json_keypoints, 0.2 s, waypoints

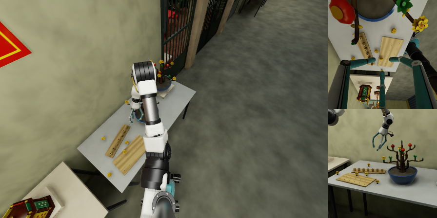R 293 -520 314, 16 40 -90, -62 75 22, 48, tips 0 -30 199, 27 15 200, -26 15 199. Base. Head -83 58. Camera -20 -82 1255, 6 -52 -85, -99 -12 0
{"arm": {"points": [273.8, -567.4, 422.4, 314.7, -545.4, 306.7, 272.2, -494.1, 321.5], "thumb": [0.0, -30.5, 199.1], "index": [26.7, 15.4, 199.5], "middle": [-26.2, 15.0, 199.4]}, "base": [0.0, 0.0, 0.000], "head": [-1.455, 1.008]}

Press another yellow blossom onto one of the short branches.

{"arm": {"points": [259.7, -554.9, 394.0, 286.3, -546.5, 272.4, 265.7, -484.1, 291.4], "index": [26.8, 15.5, 199.5], "middle": [-26.3, 15.0, 199.3]}, "head": [-1.454, 1.008]}
